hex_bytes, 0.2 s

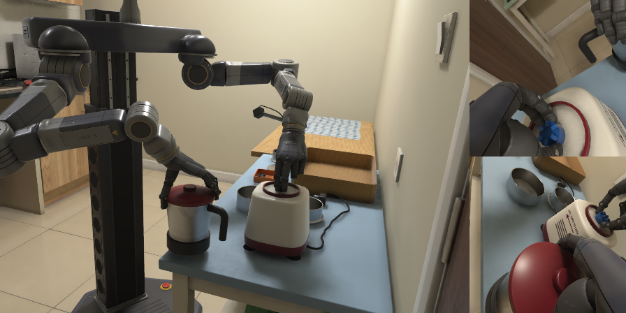R -100 374 848, 0 100 0, 82 0 58, 96, tips 15 -10 122, 21 120 114, 4 117 118, -12 116 116, -28 113 96. L 141 349 921, 0 100 0, 20 0 98, 23, tips 15 -29 124, 24 -67 125, 5 -66 124, -10 -43 56, -22 -42 51. Base. Camera 516, 1 29 96, 100 -5 0

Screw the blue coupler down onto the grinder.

8008048008008008000008008008008008008008008008008008008008008008007FA7FB8017E9808BEEEBD7FF7E87E780280F7FF7FF80E800800800800800800800800800800
